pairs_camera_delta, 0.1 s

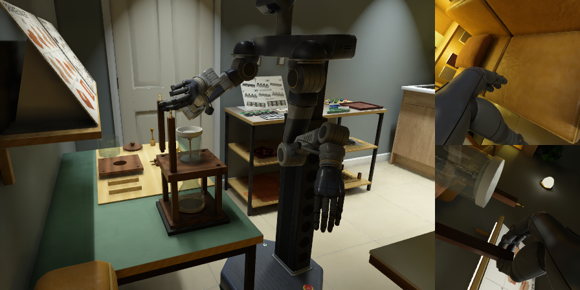R -169 -123 956, -90 33 -28, 37 25 -90, 13, tips 15 30 125, 24 57 126, 6 59 125, -10 43 56, -22 42 51. L 288 198 868, 0 95 31, 32 -30 90, 96, tips 15 12 123, 21 -106 124, 4 -106 125, -13 -107 122, -28 -104 102. Base. Camera 547, 0 -95 -32

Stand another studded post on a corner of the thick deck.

R: position x=+0 y=+1 z=+0 rotation rx=-1.2 ry=+0.0 rz=-0.8 grip=-13 thumb thumb_x=+4 thumb_y=+22 thumb_z=-7 index index_x=-3 index_y=-14 index_z=-5 middle middle_x=-1 middle_y=-8 middle_z=-3 ring ring_x=+0 ring_y=-1 ring_z=+0 little little_x=+0 little_y=+0 little_z=+0 | L: position x=+0 y=+0 z=+0 rotation rx=-0.1 ry=+0.0 rz=-0.1 | base forward=+0 left=+0 turn_left=+0.0
